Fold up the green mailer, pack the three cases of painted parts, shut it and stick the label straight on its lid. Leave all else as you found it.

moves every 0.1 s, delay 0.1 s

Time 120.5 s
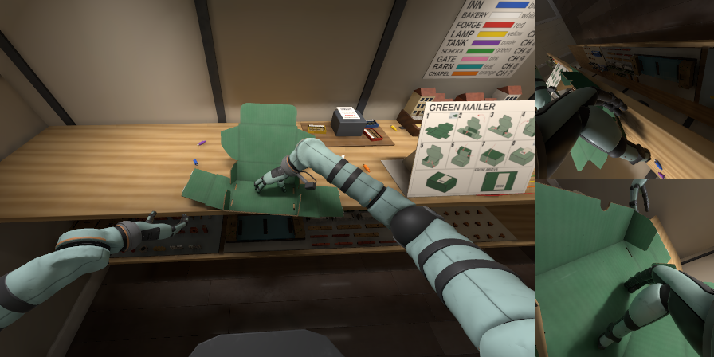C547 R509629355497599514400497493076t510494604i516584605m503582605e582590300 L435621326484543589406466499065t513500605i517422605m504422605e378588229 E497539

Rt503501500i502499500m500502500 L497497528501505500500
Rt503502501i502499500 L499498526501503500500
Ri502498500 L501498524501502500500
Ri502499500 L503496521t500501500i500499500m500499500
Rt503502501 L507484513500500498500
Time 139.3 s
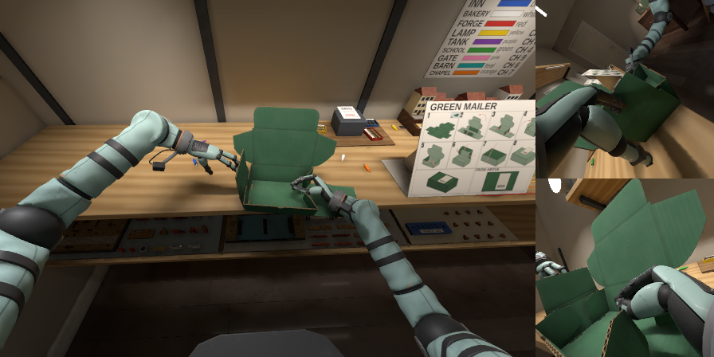C547 R527616348402521500493467594000t514542601i518547606m504541603e592623257 L475605353534593514406533508071t513502605i518418606m503419606e407579286 E497539

Rt500503499i499490496m500501501 L512512500t500501500i500499500m500499500
Rt501506497i499488495 Lt500493501i500504501m500502500
Rt501509496i499487494m500499499 L501499499500500500500t501484500i499509501m500505499
Rt501511495i498485494 L500499499t501475499i499516500m500509499
Rt502513494i498484493m500498499 Lt501476498i499515500m500508500
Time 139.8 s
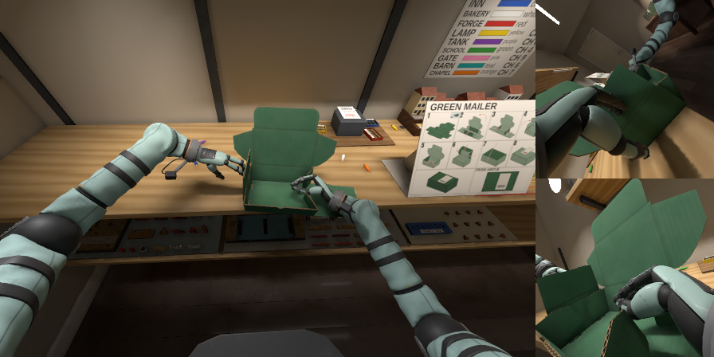C547 R527616348402521500493466594000t513543601i519546605m504540603e592623257 L478608353538591514408537508056t513492606i517425607m503423605e409583286 E497539

Rt502515492i498483492m500497499 Lt500513499i501493498m500496500
Rt503516491i502480491 Lt499520500i501488499m500492501
Rt503517491 Lm500490500
Lm500493500
Rm501497498
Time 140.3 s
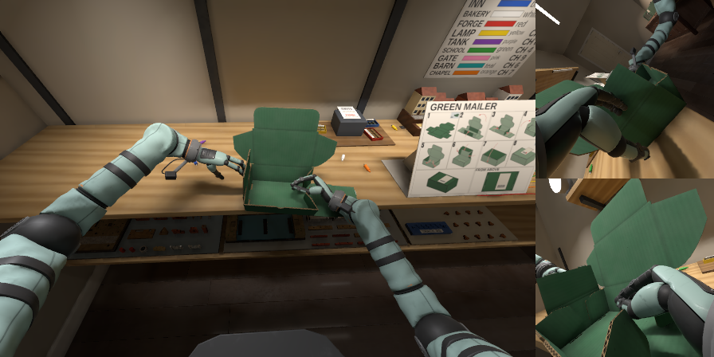C547 R527616348402521500493466594000t513544601i516547606m503540603e592623257 L478609353538591514408537508065t512498605i518421605m503420606e409583286 E497539

Ri500480491
Rt503516491
Rt503514492i500481492m500497499 L497496499500499503500t500504500i500496500m500495499e497492502
Rt501507496i500486494m499500500 L489491499501499509500
Rt501503499i500489496m499501501 L483488498501499514500
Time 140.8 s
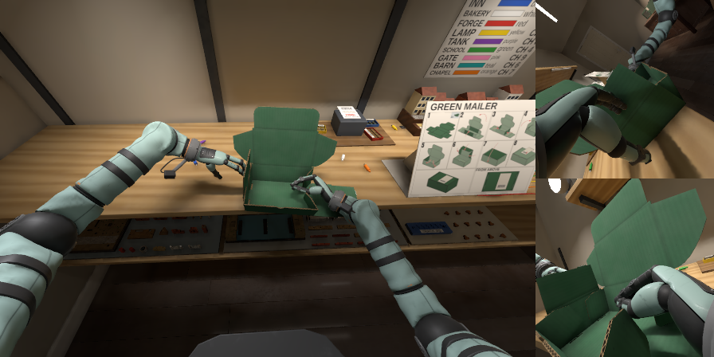C547 R527616348402521500493467594000t513543601i517547606m504540603e592623256 L476608353535593515406534507072t512502605i518419605m503416605e408581286 E497539

Rt501506497i500487495m499500500 L481488498501499516500
Rt502509496i499486494m500499500 L480489499501499516500
Rt502512494i498485493m501498499 L479491500501499516500m500502501
R500497500t502514493i498484493 L477493500500500516500m500503501
R500491499t503516491i498483491m500497498 L475495501500500516500
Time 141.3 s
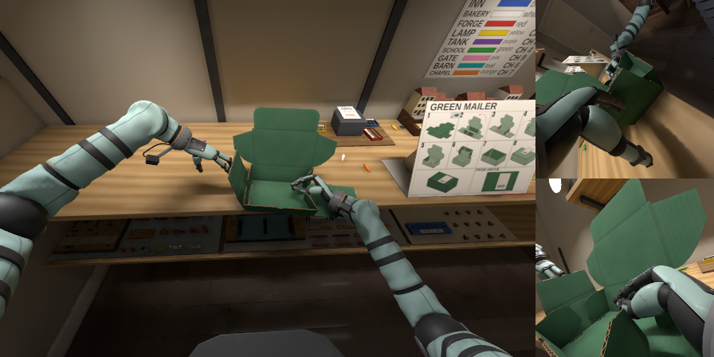C547 R527616348402521500493466594000t512543601i516546606m504540603e592623257 L464603353506598517400505506076t512504605i518417605m503414605e403569287 E497539

R500483499t502512494i503483493m500501500 L480497501500500513500m500502500
R500475499t500489503i503501500m499519505 L490497499500500507500
R499475499501498496500t499458504i503532501m498542504
R498482499503495486500t499449501i502542497m500550501
R497490499505493479500t501456499i502535498
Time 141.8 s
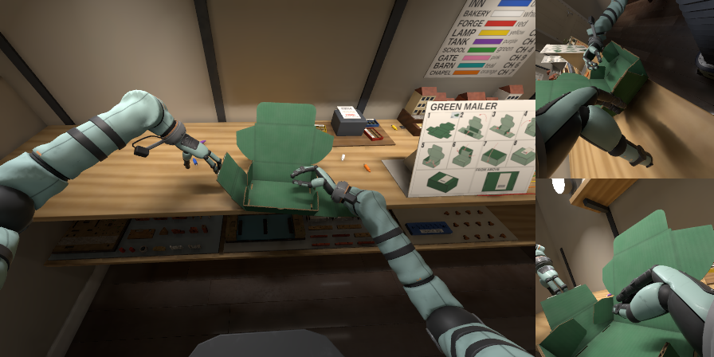C547 R526607348404526498489466593026t512524606i516561608m502564608e597619260 L457602354491598517401490506075t512504605i518417605m503417605e402564288 E497539

R497493500506492477500t501473495i502521495m501519496
R496493500506492476500t502487497
R496492499506492476500t500494498 L500499499
R496492499506492476500
R495493499505492476500
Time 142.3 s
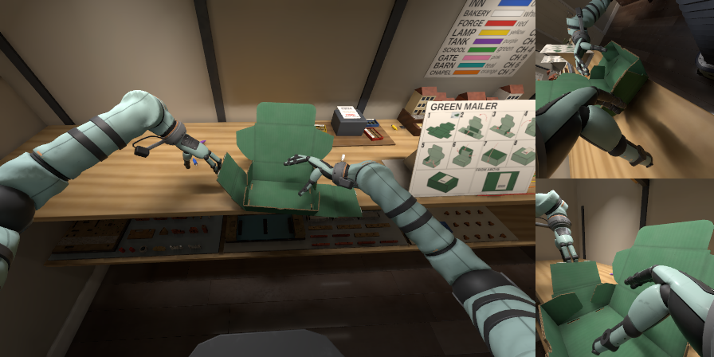C547 R525605347425566491460467586081t513487602i518588604m503592604e608604273 L457602354491598516401490506075t512504605i518417605m503417605e402564287 E497539

R495493499505492476500
R495493499506491476500
R494493498506491476500
R494494498505492477500
R495494498505492477500e486477523
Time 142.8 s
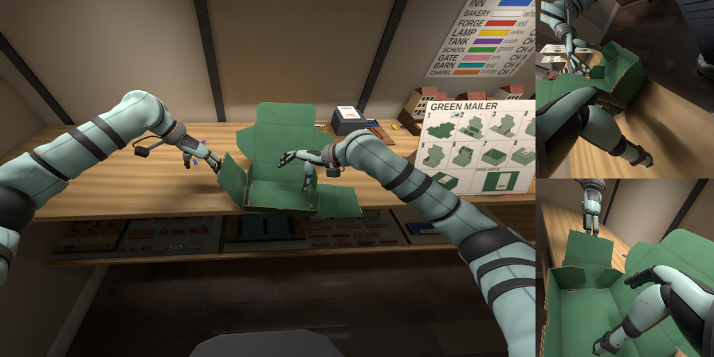C547 R523603347463592491436482574081t513487602i518588605m503592604e608588286 L457602354491598516401490506075t512504605i518417605m503417605e402564287 E497539

R494494498506492476500
R494494498506492476500
R494494498505492476500
R494495498505492476500
R494496498506492477500
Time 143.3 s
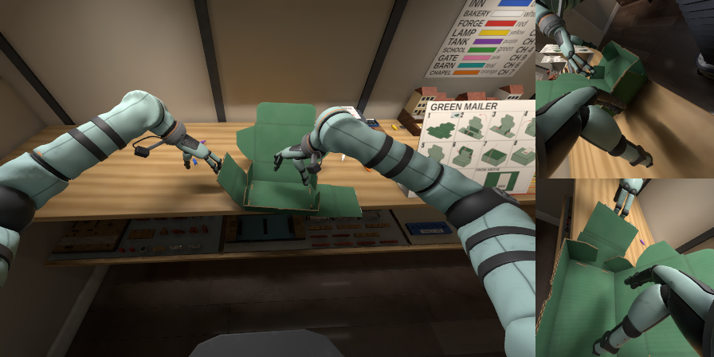C547 R521602347508600499423507563081t513487602i518588604m503592604e600574298 L457602354491598516401490506075t512504605i518417605m503417605e402564287 E497539

R493497497506491479500
R493498495507490484500
R492500491508487490500
R491502488509484498500
R490505486509481504500
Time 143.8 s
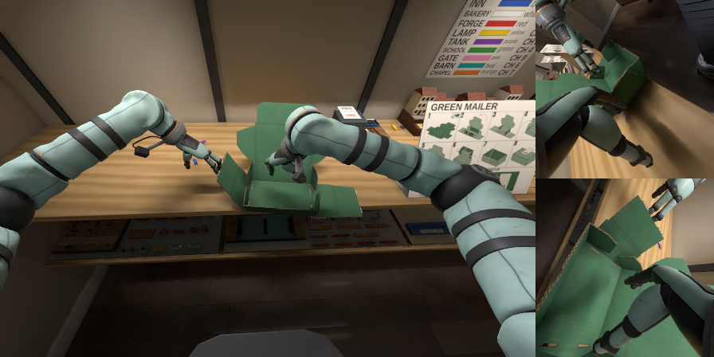C547 R518602345535592518415523548081t513487602i518588604m503592604e591567304 L457602353491598516401490506075t512504605i518417605m503417605e403564287 E497539

R490506485510480508500
R490507485510480510500
R491510486509480510500
R492514489509483508500e509531482
R493519492510488506500
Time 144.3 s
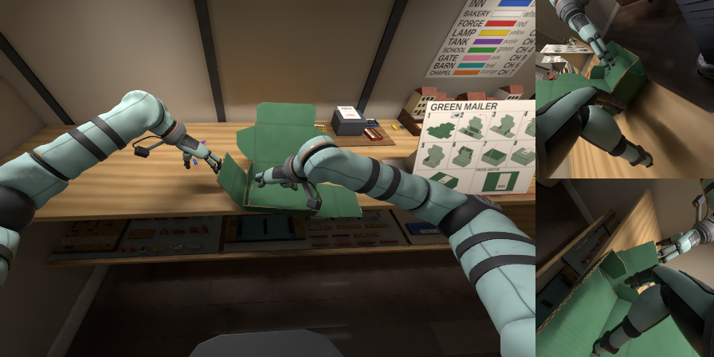C547 R511607339507589545401501513081t513487602i518589604m503592604e599583295 L457602354491598517401490506075t512504605i518417605m503417605e402564287 E497539

R494525493510492504500
R497531496510497501500
R499527497509500500500
R500513498505500500500
hold
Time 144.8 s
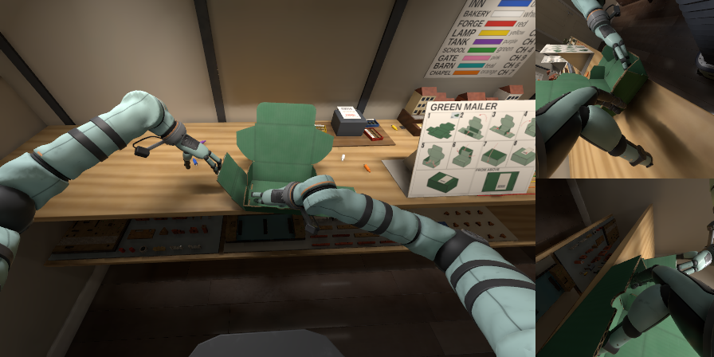C547 R509620337501581558400496506081t513487602i518589604m503592604e600595288 L457603354491598516401490506075t512504605i518417605m503417605e403564287 E497539

R500499499
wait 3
L501498497
Ri500502499
hold
hold
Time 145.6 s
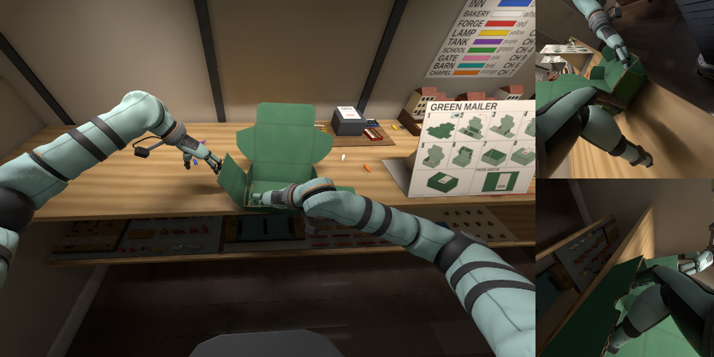C547 R509620337501581559400496506081t513487602i518589604m503592604e600596287 L457602353491598517401490506075t512504605i518417605m503417605e402564287 E497539

R496503506493499500500
R493507512488499500500
R493511510
R495515505500500500500
R497513501
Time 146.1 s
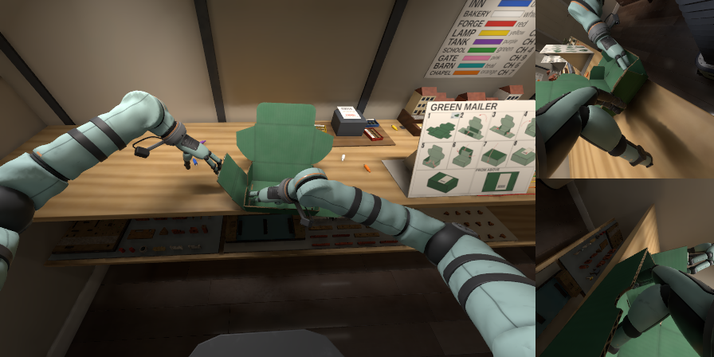C547 R506625341501587550400497506081t513487602i518588605m503592604e596594291 L457603353491598516401490506075t512504605i518417605m503417605e403564287 E497539

R500509499
R501507499
R500507499i500504498
Ri501504498
R500505500500500500500i502505497
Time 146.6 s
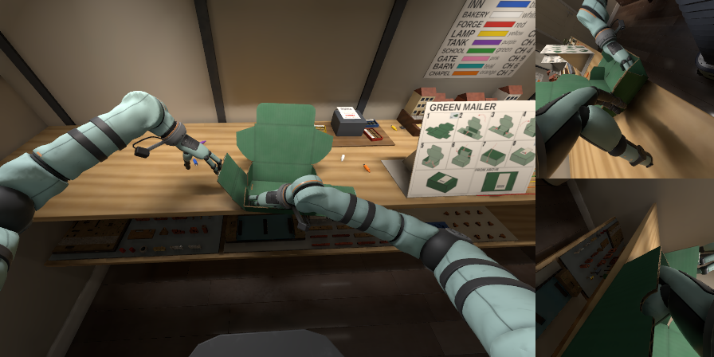C547 R506629342500586551400497506081t510486601i515589604m503592604e595597290 L457602354491598517401490506075t512504605i518417605m503417605e402564288 E497539

Rt504501501i503505497
R501505501i503506497
Rt505501501i504506496 L502498499
Rt506502501 L511497497500500497500
Ri505505496 L522495494499499493500t500502500i500498500m500498500
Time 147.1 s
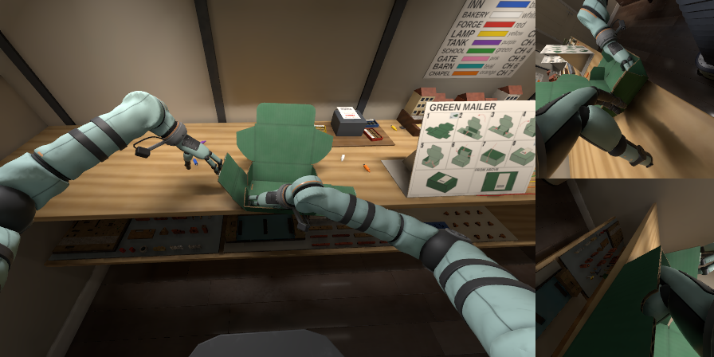C547 R506629342501586552400497506081t510485601i516592602m503592604e595597290 L459602353493598517401492506075t512504605i518417605m503417605e403564288 E497539

Rt507503501 L527493493499499490500
R502504500500499501500t505504501i502506496 L527492494500500488500m500497500
Rt503509503i500499501m500498501 L527494495501500487500m500499500
Rt503515504i499493503m500495501 L527496496501500487500
Rt503524505i499487506m500492501 L527500497500500488500
